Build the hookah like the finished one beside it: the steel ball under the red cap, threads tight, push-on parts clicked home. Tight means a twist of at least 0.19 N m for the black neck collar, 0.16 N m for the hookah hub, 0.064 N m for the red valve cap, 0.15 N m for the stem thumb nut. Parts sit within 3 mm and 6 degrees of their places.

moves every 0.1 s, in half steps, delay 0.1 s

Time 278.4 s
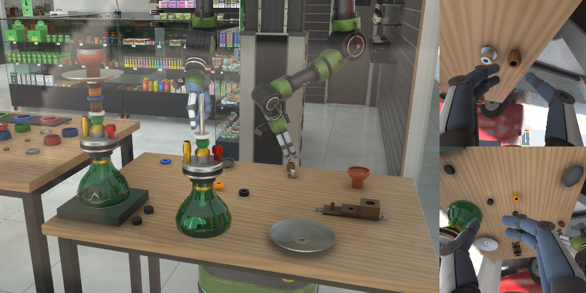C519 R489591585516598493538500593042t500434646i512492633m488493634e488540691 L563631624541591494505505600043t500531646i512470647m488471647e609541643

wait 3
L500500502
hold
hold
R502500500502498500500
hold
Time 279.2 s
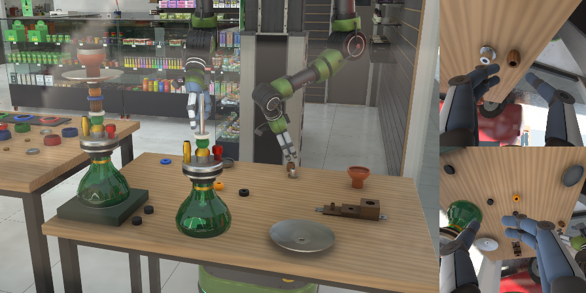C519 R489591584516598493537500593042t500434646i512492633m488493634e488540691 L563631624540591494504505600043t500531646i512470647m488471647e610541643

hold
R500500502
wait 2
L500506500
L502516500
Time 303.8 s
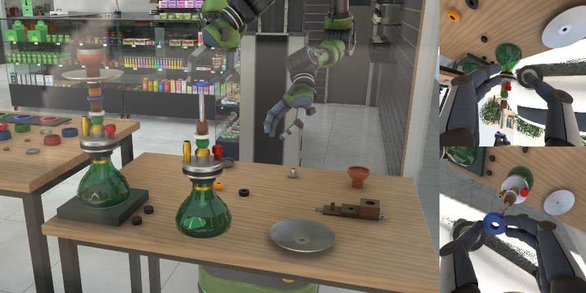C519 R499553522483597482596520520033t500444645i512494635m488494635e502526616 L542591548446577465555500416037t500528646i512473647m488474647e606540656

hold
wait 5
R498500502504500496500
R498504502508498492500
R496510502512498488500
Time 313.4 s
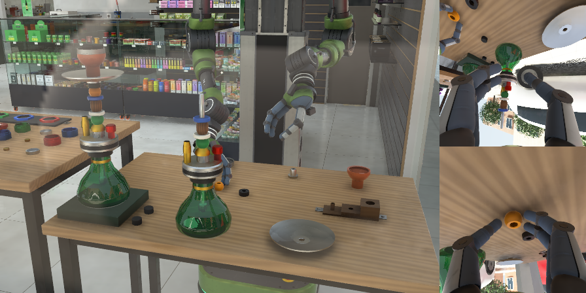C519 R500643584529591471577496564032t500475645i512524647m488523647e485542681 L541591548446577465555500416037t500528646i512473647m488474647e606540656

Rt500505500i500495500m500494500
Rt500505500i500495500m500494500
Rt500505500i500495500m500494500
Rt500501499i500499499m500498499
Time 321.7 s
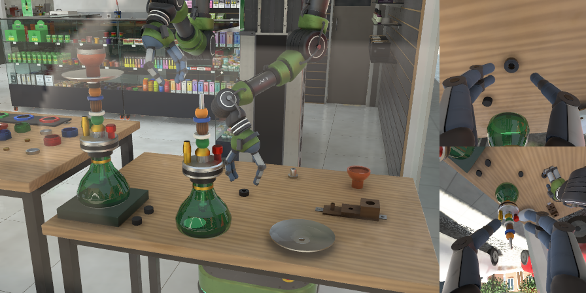C519 R469555555528592474576495564039t500471645i512527647m488527647e485542655 L521634573500600500585500448060t500539646i512462647m488462647e572539622

hold
R502498502
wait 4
R502498500 L502498502
hold
hold
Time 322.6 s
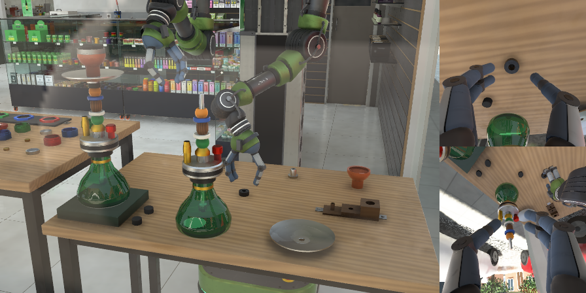C519 R469554555528592474576495564039t500471645i512527647m488527647e485542655 L521634573500600500585500448060t500539646i512462647m488462647e572539622

hold
L502506502t500496500i500504500m500504500
L502516502t500495500i500505500m500505500
L500530502t500495500i500505500m500505500
R502500502 L500540502t500495500i500505500m500505500
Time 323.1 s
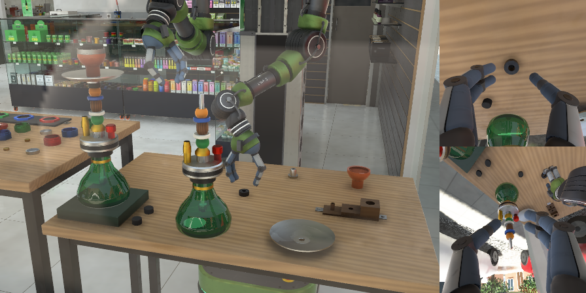C519 R469554555528592474576495564039t500471645i512527647m488527647e485542655 L521636573500600500585500448053t500536646i512465647m488465647e571539621

L500540502t500495500i500505500m500505500
L502536502t500495500i500505500m500505500
L500524502t500495500i500505500m500505500
L502514502t500495500i500505500m500505500
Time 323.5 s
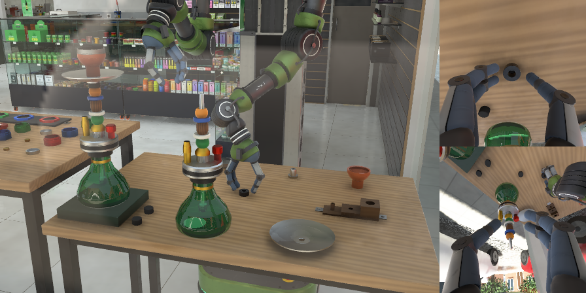C519 R469555555528592474576495564039t500471645i512527647m488527647e485542655 L521643573500600500585500448042t500530646i512471647m488470647e566537619

Lt500495500i500505500m500505500
L502502502t500495500i500505500m500505500
Lt500495500i500505500m500505500
R502498502 Lt500495500i500505500m500505500
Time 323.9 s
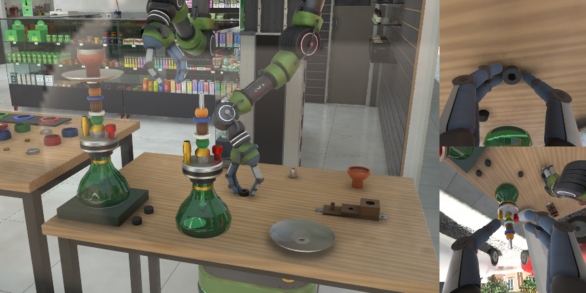C519 R469555555528592474576495564039t500471645i512527647m488527647e485542655 L521644573500600500585500448031t500524646i512476647m488476647e565537618

Lt500495500i500505500m500505500
L500498500502500500500t500495500i500505500m500505500
Lt500499500i500501500m500501500
Lt500495498i500503499m500504499
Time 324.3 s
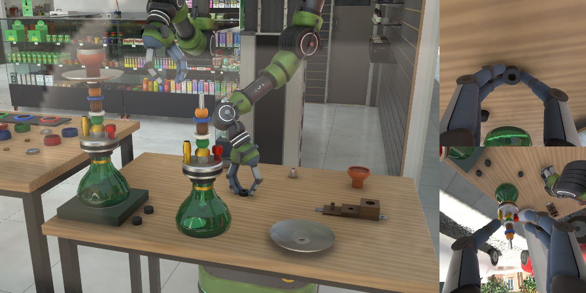C519 R469555555528592474576495564039t500471645i512527647m488527647e485542655 L521644573500600500585500448024t500521646i512480647m488479647e565537618

L502500502t500491496i500506497m500507497
L502496502t500488496i500509497m500509497
L502492502t500489496m500509497
L502480498m500510497
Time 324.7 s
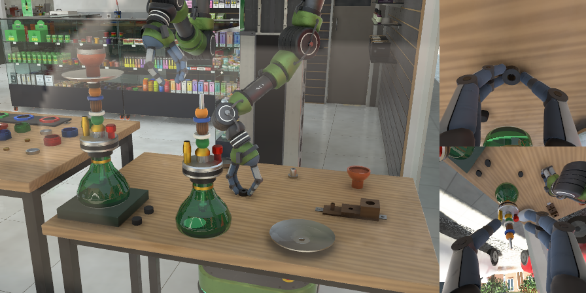C519 R469555555528592474576495564039t500471645i512527647m488527647e485542655 L521644573500600501585500448022t500519645i512481646m488480647e566537618

L502462490
L500440476
L495420458
L493406442498502502500
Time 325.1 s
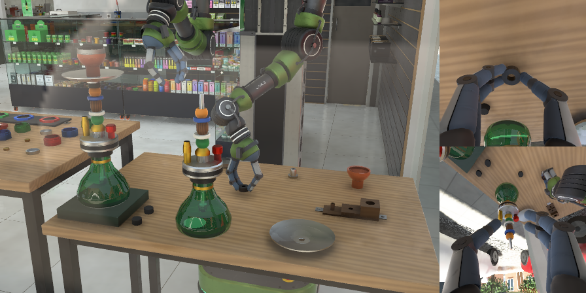C519 R469555555528592474576495564039t500471645i512527647m488527647e485542655 L521637570500600501585500448022t500519645i512481646m488480647e569539620

L490398426
L490394418500504500500
L490392414
L490390412500504500500
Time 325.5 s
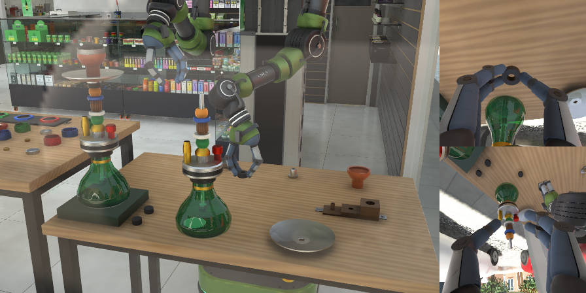C519 R469555555528592474576495564039t500471645i512527647m488527647e485542655 L519618556500600501584501446022t500519645i512481646m488480647e570538617

L490392412
L490392412
L490392412498502500500
L490392410500504500500
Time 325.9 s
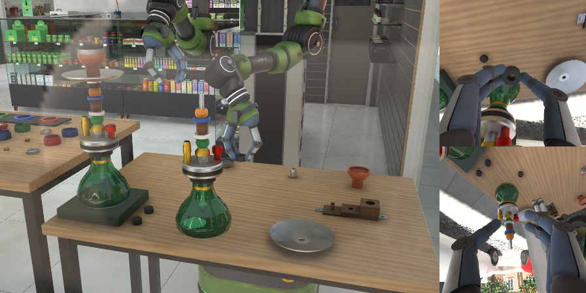C519 R469555555528592474576495564039t500471645i512527647m488527647e485542655 L517599541499600501584501445022t500519645i512481646m488480647e565535609

L488394408
L488396408
L488396408500502500500
L488396408500502500500
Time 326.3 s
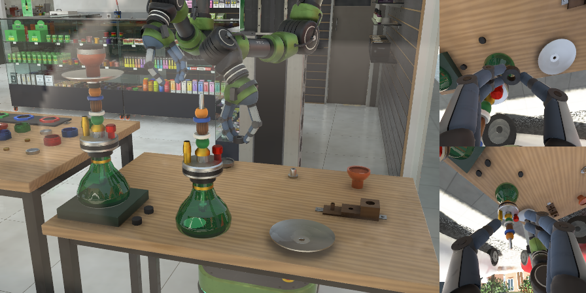C519 R469555555528592474576495564039t500471645i512527647m488527647e485542655 L515584527499600501583501444022t500519645i512481646m488480647e559528598

L484396410500504500500
L474398421
L461400437
L441404457500502500500
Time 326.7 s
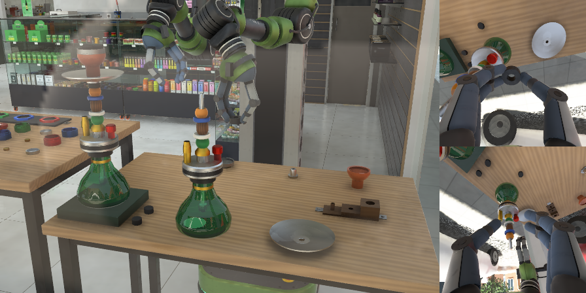C519 R469555555528592474576495564039t500471645i512527647m488527647e485542655 L511567512499600501582501442022t500519645i512481646m488480647e552518586

L422408480498504500500
L410414496
L410424506
L424438508498502500500
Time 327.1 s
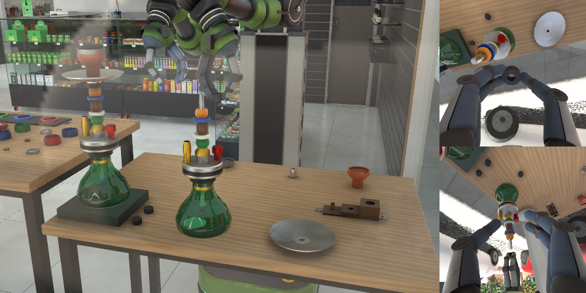C519 R469555555528592474576495564039t500471645i512527647m488527647e485542655 L496550508500600501581501441022t500519645i512481646m488480647e541505581

L444454507
L468470505
L486484504500500500500
hold
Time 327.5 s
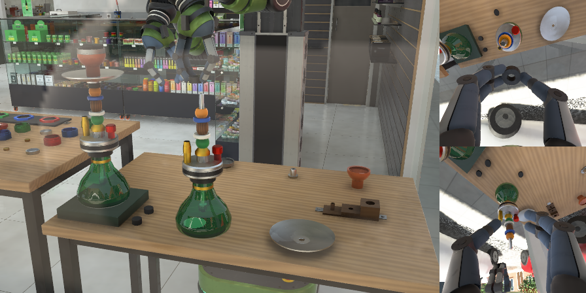C519 R469555555528592474576495564039t500471645i512527647m488527647e485542655 L488544509500600500580500440022t500519645i512481646m488480647e536499579

hold
L502498502
hold
hold
B499500500
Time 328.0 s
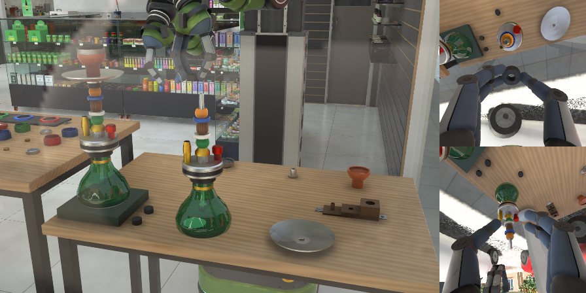C519 R469555555528592474576495564039t500471645i512527647m488527647e485542655 L488544509500600500580500440022t500519645i512481646m488480647e536498579

B491500501
B478499501
B469498502
B471498502
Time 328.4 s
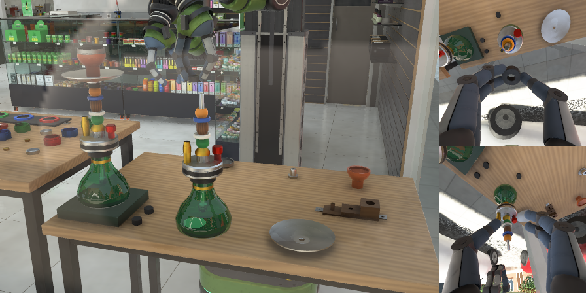C519 R471555561528592475576494565039t500471645i512527647m488527647e487542663 L490545515500600501580500441022t500519645i512481646m488480647e538499587

B483499501
hold
hold
hold
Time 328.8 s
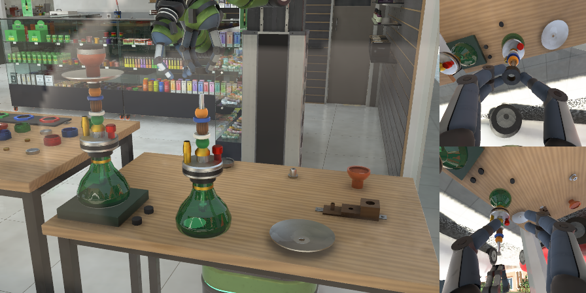C519 R473554568528592474576495565039t500471645i512527647m488528647e488542667 L492543522500600500581500441022t500519645i512481646m488480647e539498591

hold
hold
hold
hold
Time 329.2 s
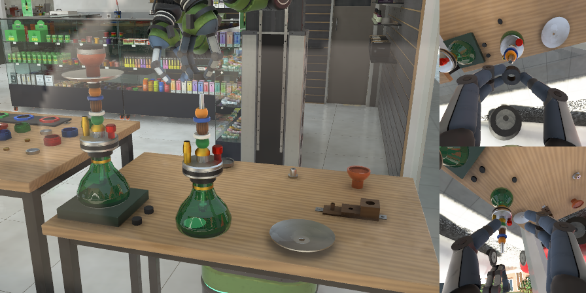C519 R472554567528592474576495565039t500471645i512527647m488528647e488542667 L491544520500600500581500441022t500519645i512481646m488480647e539499591

hold
hold
hold
Lt500491497i500509497m500511496
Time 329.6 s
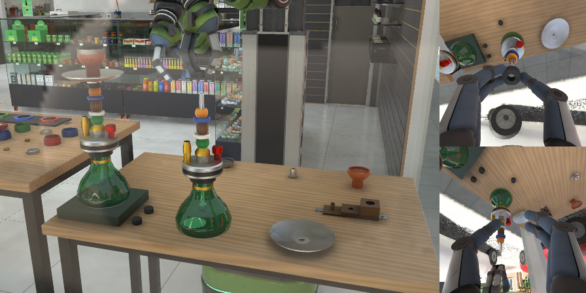C519 R472555566528592474576494565039t500471645i512527647m488528647e488542666 L491544520500600500581500441022t500519645i512481646m488480647e539498591

hold
R504500502498502500500t500493500i500507500m500507500 L504498506
R508512494494504498500t500485500i500515500m500515500 L504504506
R514530478490508494500t500478500i500523500m500522500 L504516502
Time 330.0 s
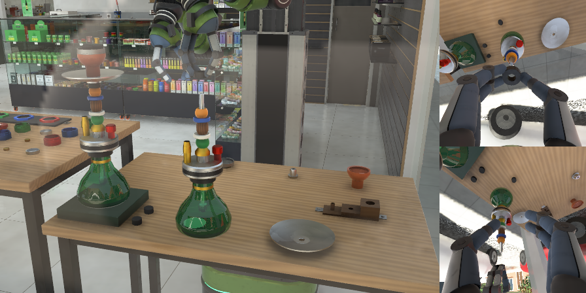C519 R472555566528592473577495564050t500466646i512533647m488533647e488542667 L491544520500600500581500441022t500520645i512481646m488480646e539498591

R521554460482514488500t500474500i500527500m500526500 L504530502
R527572444476520486500t500473500i500528500m500528500 L506538502
R533586435470526484500t500477499i500523499m500523499 L506542502
R537592433468528484500t500486499 L504540502
